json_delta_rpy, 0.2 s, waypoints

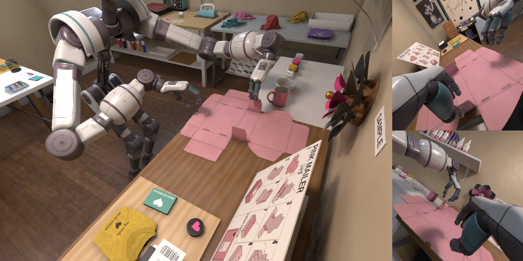R 589 -49 89, 52 14 -84, 81 24 54, 40, tips 21 28 153, 30 88 154, 6 88 154. L 855 123 108, 0 0 -100, 0 100 0, 30, tips 22 -33 153, 30 -83 155, 6 -83 155. Base. Camera 1052 -806 698, -38 64 -67, 88 47 -6

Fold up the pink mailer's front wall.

{"right": {"position": {"x": -8.7, "y": 6.3, "z": -3.7}, "rotation": {"roll": 0.6, "pitch": -1.2, "yaw": -2.4}, "thumb": {"thumb_x": -0.1, "thumb_y": -0.2, "thumb_z": 0.0}, "index": {"index_x": 0.5, "index_y": -0.1, "index_z": 0.0}, "middle": {"middle_x": 0.0, "middle_y": -0.3, "middle_z": 0.0}}, "left": {"position": {"x": 0.2, "y": 1.4, "z": 0.0}, "rotation": {"roll": 0.2, "pitch": -0.1, "yaw": 0.0}, "thumb": {"thumb_x": -0.1, "thumb_y": 0.1, "thumb_z": -0.3}, "index": {"index_x": 0.0, "index_y": 0.8, "index_z": -0.5}, "middle": {"middle_x": 0.0, "middle_y": 0.1, "middle_z": 0.0}}, "base": {"forward": 0.6, "left": -0.2, "turn_left": 0.0}}
